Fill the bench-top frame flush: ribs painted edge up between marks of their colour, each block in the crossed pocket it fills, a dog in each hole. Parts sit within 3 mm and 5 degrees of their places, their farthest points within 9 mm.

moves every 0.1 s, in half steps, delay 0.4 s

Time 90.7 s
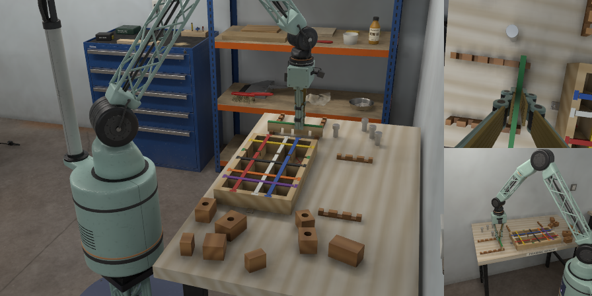C526 R569693703500600500466500406011e493525671

R472470451499424503500
R472480451498420501500
R473490452498420501500
R475494454498420501500
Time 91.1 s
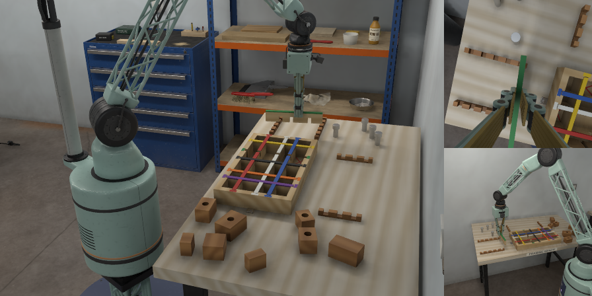C526 R567679699501600501482501402011e484519666

R475498458498420501500
R477500459496420501500
R477500459496422501500
R478500461498420501500
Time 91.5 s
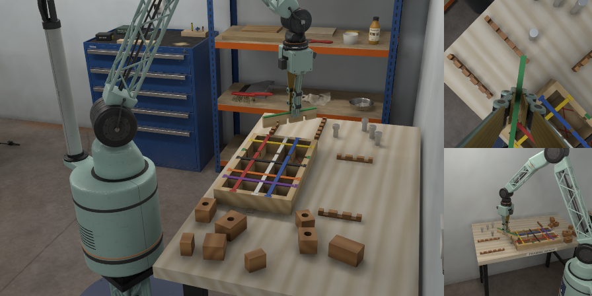C526 R561675689501600501538501408011e477513660

R478500461498420501500
R478498461498420501500
R477500459498420501500
R478500461498422501500
